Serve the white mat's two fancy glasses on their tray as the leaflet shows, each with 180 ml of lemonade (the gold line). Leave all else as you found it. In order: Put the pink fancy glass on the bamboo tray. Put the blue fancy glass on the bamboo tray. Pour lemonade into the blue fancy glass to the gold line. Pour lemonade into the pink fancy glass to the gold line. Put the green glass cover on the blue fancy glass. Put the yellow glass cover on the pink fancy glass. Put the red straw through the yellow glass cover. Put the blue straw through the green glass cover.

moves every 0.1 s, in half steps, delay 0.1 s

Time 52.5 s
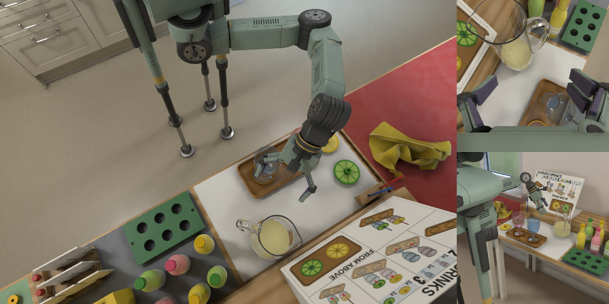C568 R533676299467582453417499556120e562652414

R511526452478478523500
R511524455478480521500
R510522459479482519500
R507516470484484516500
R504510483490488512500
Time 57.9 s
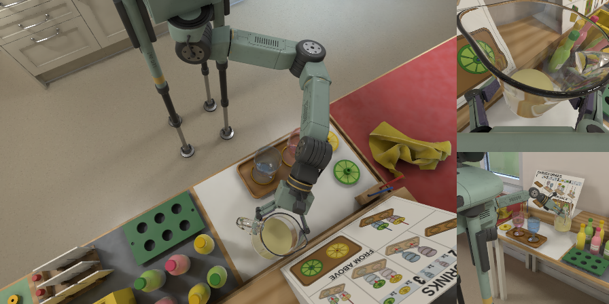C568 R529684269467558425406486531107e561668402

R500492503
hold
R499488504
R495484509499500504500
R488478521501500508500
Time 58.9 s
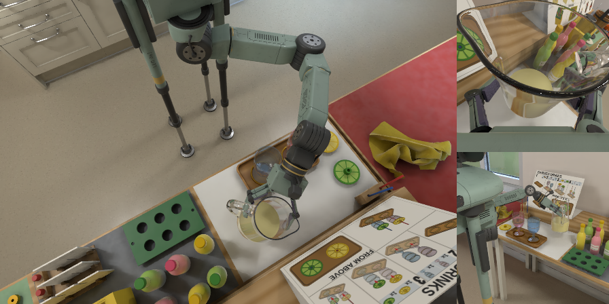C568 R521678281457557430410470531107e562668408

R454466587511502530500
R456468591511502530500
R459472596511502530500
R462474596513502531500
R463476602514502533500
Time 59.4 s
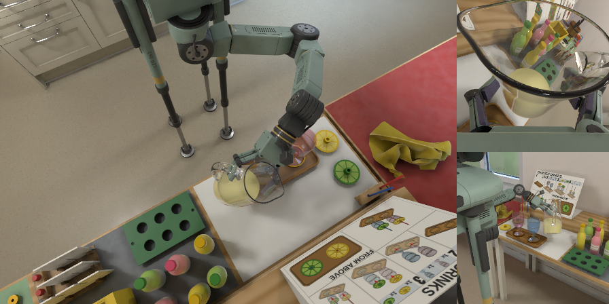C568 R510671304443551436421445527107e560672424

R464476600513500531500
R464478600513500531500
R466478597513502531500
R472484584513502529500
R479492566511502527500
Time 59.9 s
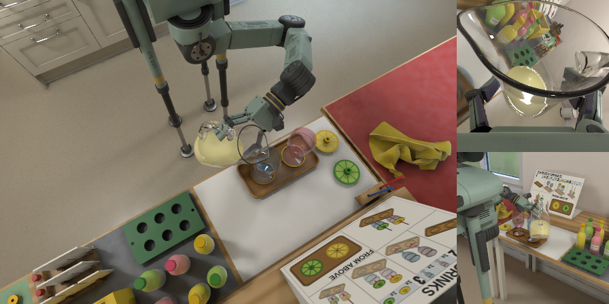C568 R500667329430542442438424520107e553680444

R488504549511502527500
R496514530511500527500
R503522515512500526500
R507526504511500525500
R508520499509500520500
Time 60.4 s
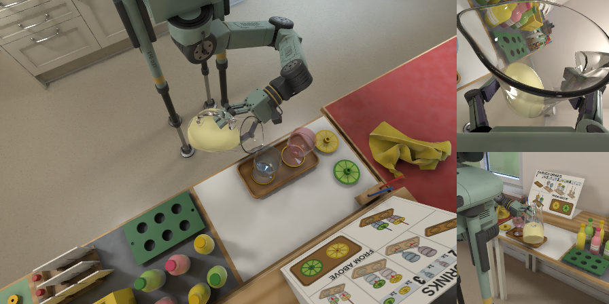C568 R499671338423533446454412512107e546689453

R504510501506500515500
R502502501
R502500501502500507500
hold
R502496501
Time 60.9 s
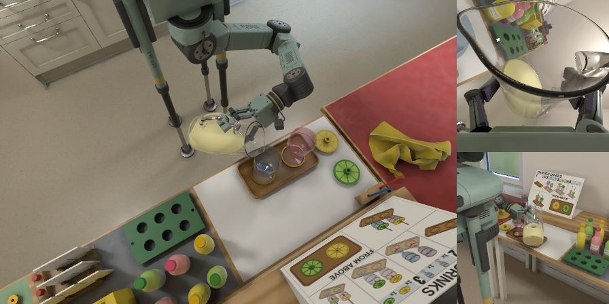C568 R500674338421529447460409510107e544693453

hold
hold
hold
hold
hold
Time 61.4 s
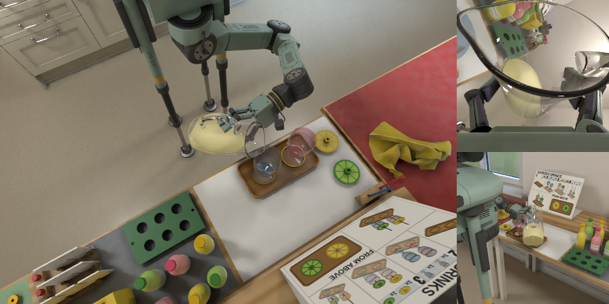C568 R500675338421529447460409510107e544693453

hold
hold
hold
hold
hold
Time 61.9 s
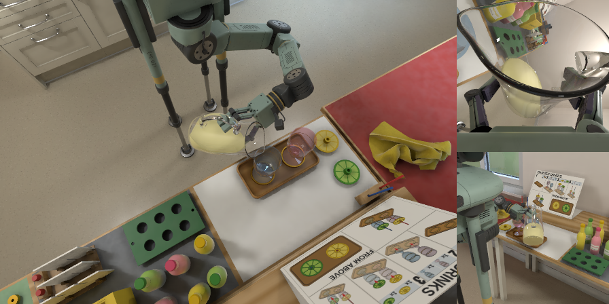C568 R500674338421529447460409510107e544693453

hold
R500494500502500507500
R500494497504502511500
R499492494504502517500
R499490492508502522500
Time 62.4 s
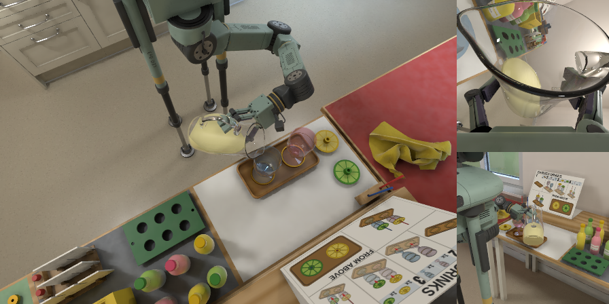C568 R500674337419527448463407509107e544693452

R501488493509502523500
R502490494507502519500
R504490495506500515500
R503490497505498512500
R503490500504498511500
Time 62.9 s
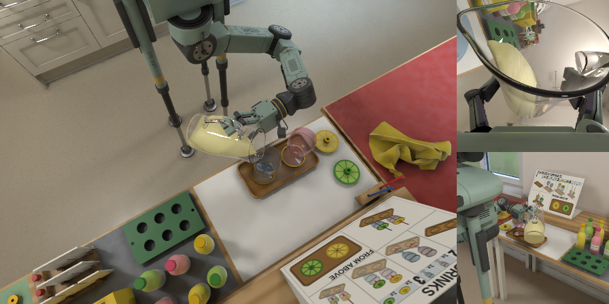C568 R500673335415519450476403504107e545696449

R504492501
R506492499502502507500
R507492498502502507500
R507492498502500507500
R506490499502498507500
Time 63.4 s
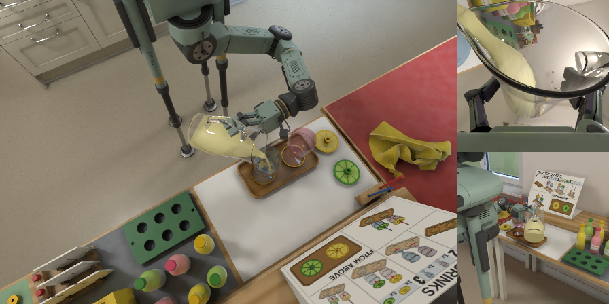C568 R502673335415517451480402502107e545696448

R506490499502498510500
R507492498
R507492498502500507500
R505492497502500507500
R504492498502500507500
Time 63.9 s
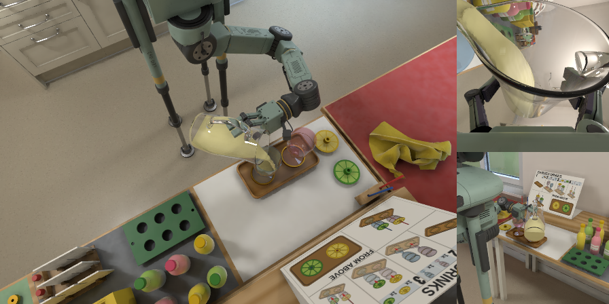C568 R503672334415515450482402501107e545696448

R504492498502500507500
R504492501
R503494500
R502494501501500506500
hold
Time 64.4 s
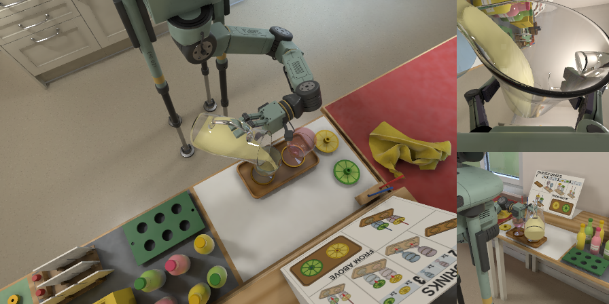C568 R504671333414514450484401500107e545696447

hold
hold
R500494500
hold
hold
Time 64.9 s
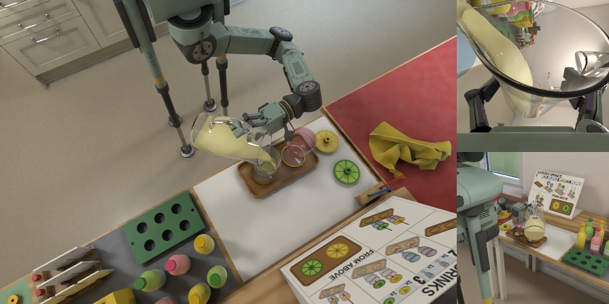C568 R504671333414513450484401500107e545696447

hold
hold
hold
hold
hold
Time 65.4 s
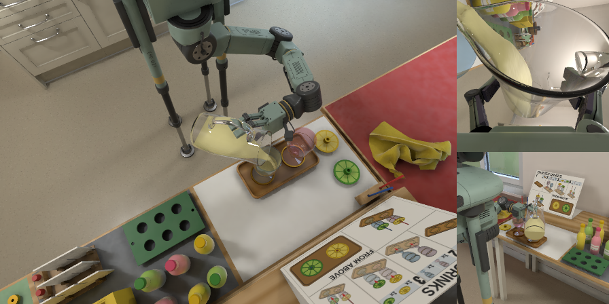C568 R504671333414513450484401500107e545696447

hold
hold
R502492501504500508500
R503488500504500511500
hold
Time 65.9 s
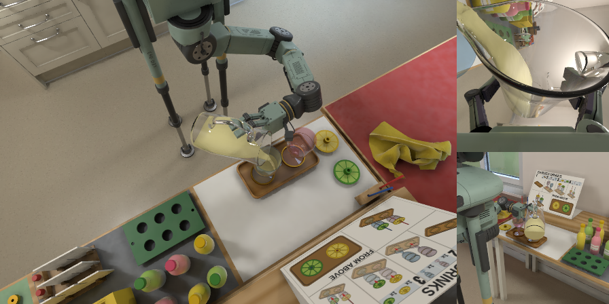C568 R504671333414512450486401499107e545696447

R500492500502500507500
hold
hold
R500496503500500503500
hold
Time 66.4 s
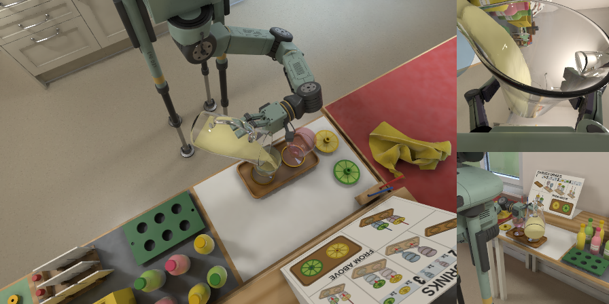C568 R505670333414511451488401498107e546696447

hold
hold
hold
hold
R496494502495500493500
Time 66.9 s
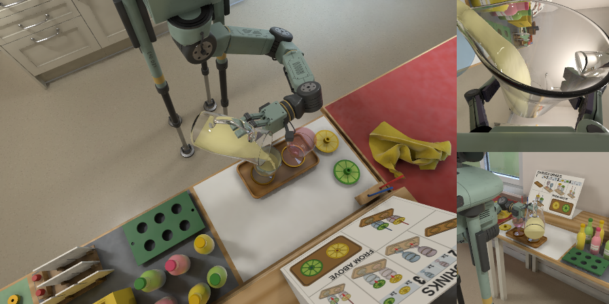C568 R505670333414511451488401499107e545696447

R495494503491500482500
R493492505491500480500
R495488503493500486500
R497490503495500496500
R502492501499500502500
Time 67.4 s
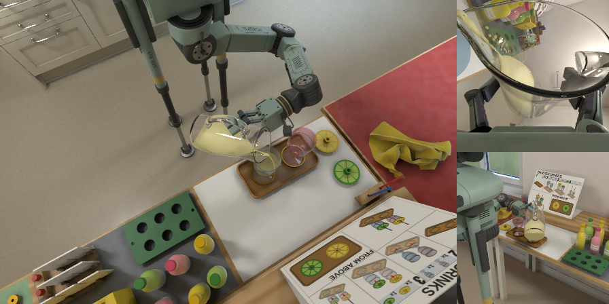C568 R503669334417522449472404506107e547692447

R502494501
hold
hold
hold
hold
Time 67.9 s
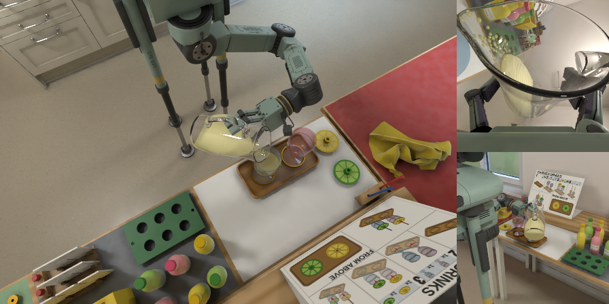C568 R503669334417522449471404506107e547692447

hold
hold
hold
hold
hold
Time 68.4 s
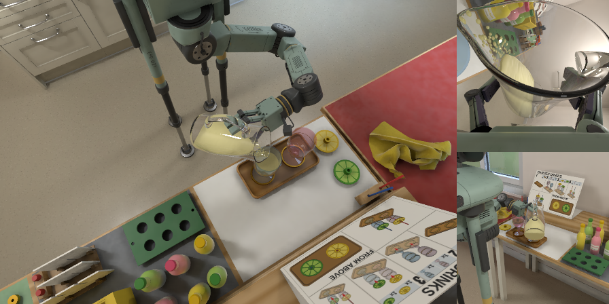C568 R503669334417522449471404506107e547692447

hold
hold
hold
hold
hold
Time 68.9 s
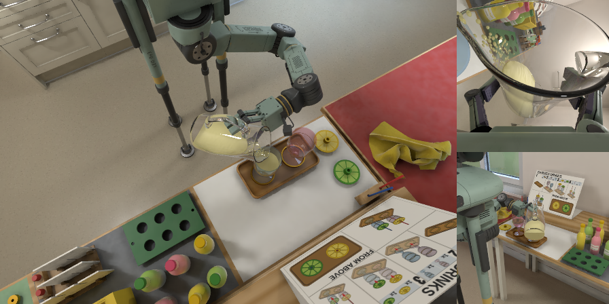C568 R503669334417522449471404506107e547692447

hold
hold
hold
hold
hold
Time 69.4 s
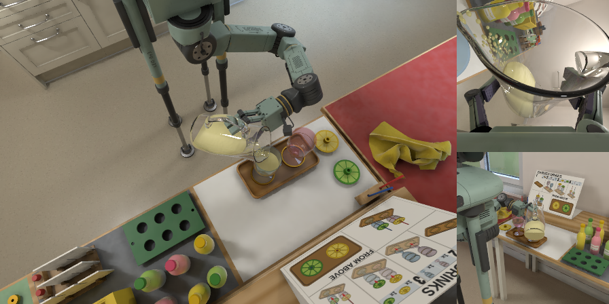C568 R503669334417522449471404506107e547692447

hold
hold
hold
hold
hold
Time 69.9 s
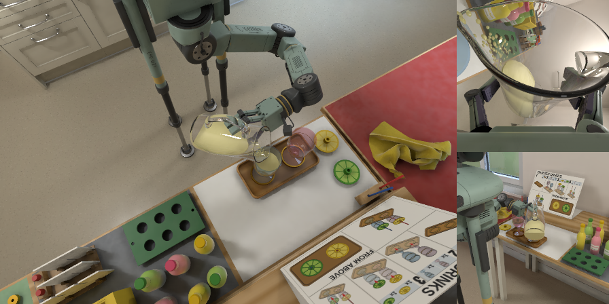C568 R503669334417522449471404506107e547692447

hold
hold
hold
hold
hold
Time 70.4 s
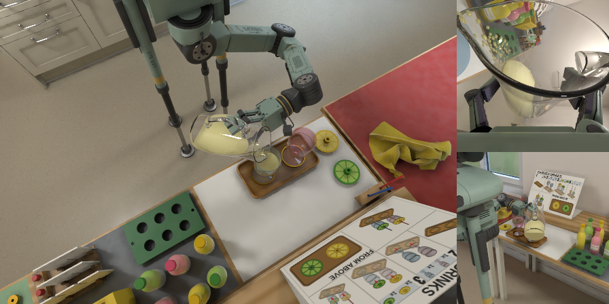C568 R503669334417522449471404506107e547692447

hold
hold
R506496505
R514496511
R528496523
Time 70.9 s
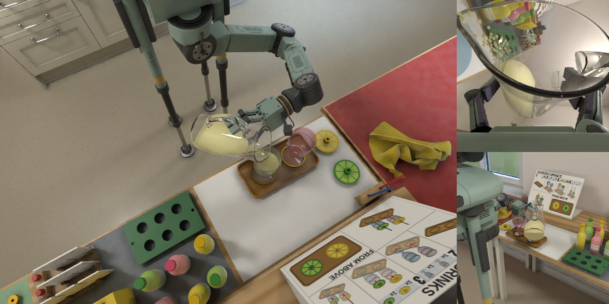C568 R504669334417522449471404506107e547692448

R540496533499500504500
R549498541
R555500546
R557502547
R557502547499500504500
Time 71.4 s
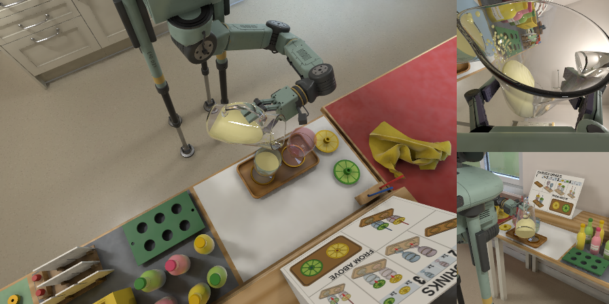C568 R516670344416521449471404507107e543694454

R551504542
R543504536501500506500
R531500523505500507500
R518498510509498508500
R507494498514496509500
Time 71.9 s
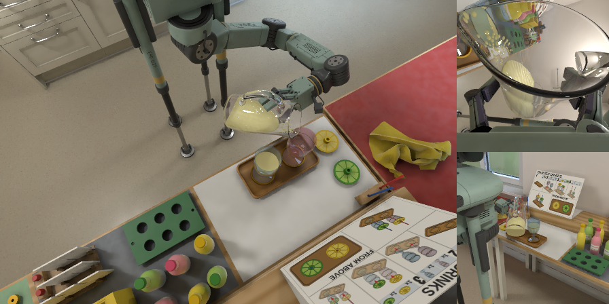C568 R528672353416521450473404506107e540694458

R502492491515496510500
R499490489517496511500
R500490490514498511500
R502490494511498512500
R505490497507498514500
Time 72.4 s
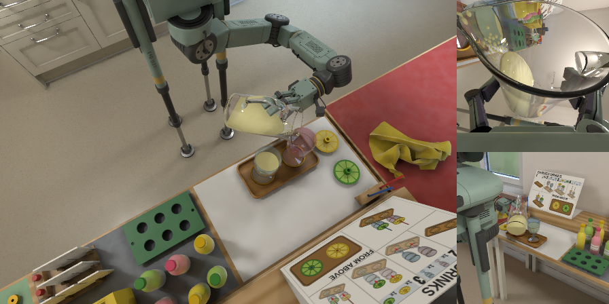C568 R528671351416522450479403493107e543690458

R506490499505500512500
R504490501502500510500
R504492498502500507500
R505494497502500507500
R507494498504500508500
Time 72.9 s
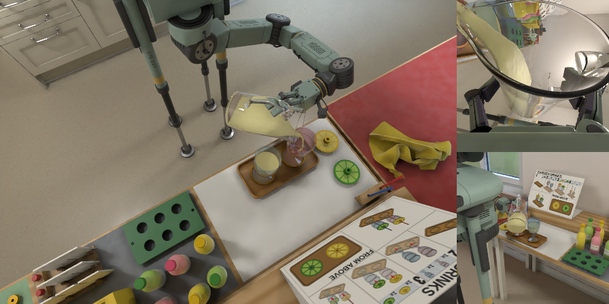C568 R530670350415519450484402490107e543689457

R507494498
R507494498502500507500
R507494498502500507500
R507496498502500510500
R507496498
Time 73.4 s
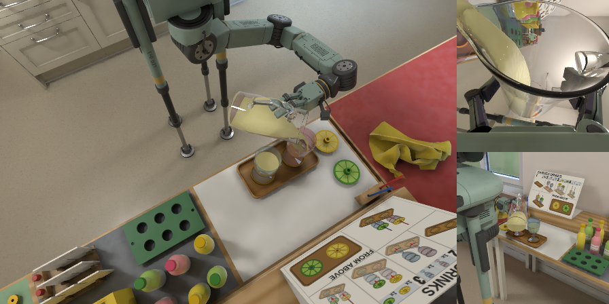C568 R532670349415517451488401488107e544689456

R507496498502500507500
R507494498502500507500
R507494498502500507500
R505494497502500507500
R504494498502500507500
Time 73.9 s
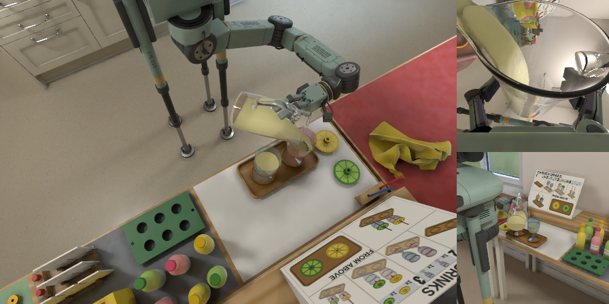C568 R534670348414514451491401487107e545689454

hold
R502496501
R500496500502500504500
hold
hold
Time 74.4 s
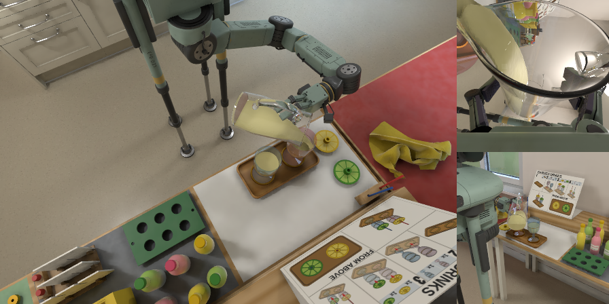C568 R534670348414514451492401486107e546689454

hold
hold
hold
hold
hold
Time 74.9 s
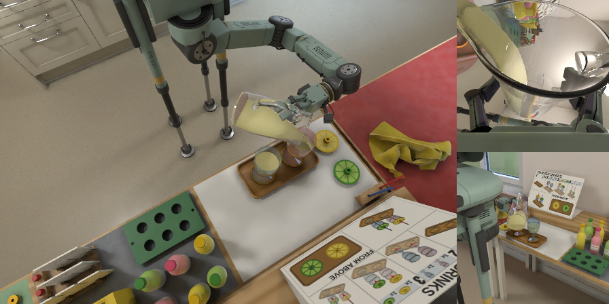C568 R534670348414514451492401486107e546689454

hold
hold
hold
hold
hold
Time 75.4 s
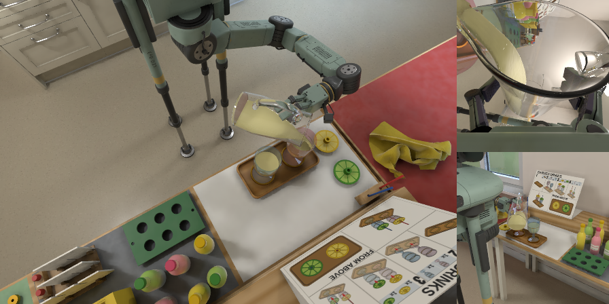C568 R534670348414514451493401486107e546689454

hold
hold
hold
hold
hold
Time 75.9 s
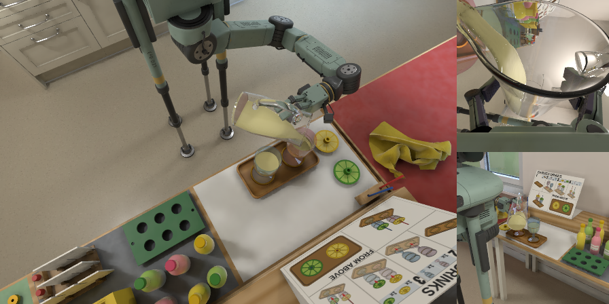C568 R534670348414514451493401486107e546689454

R499492502498500499500
R497488503495500493500
R493484505493500486500
R493482505491500482500
R495484503493500486500
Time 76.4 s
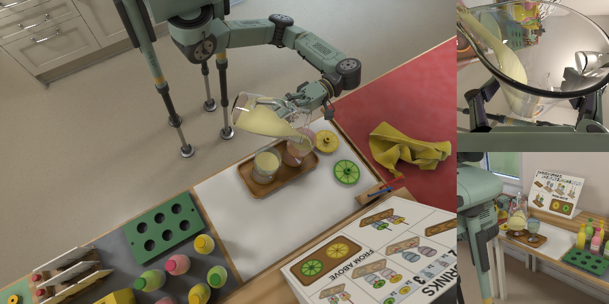C568 R533668349415520450483402490107e546687454

R495488503494500492500
R497492503
R499494502500500503500
hold
hold
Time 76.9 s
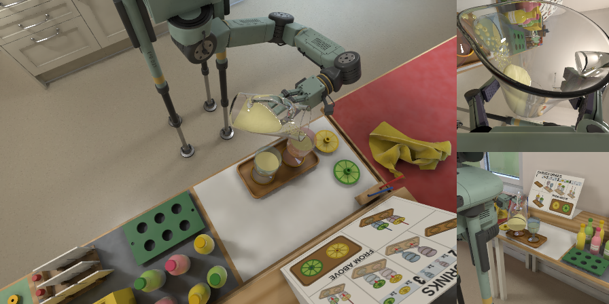C568 R532667349417524450476403494107e546686455

hold
hold
hold
hold
hold
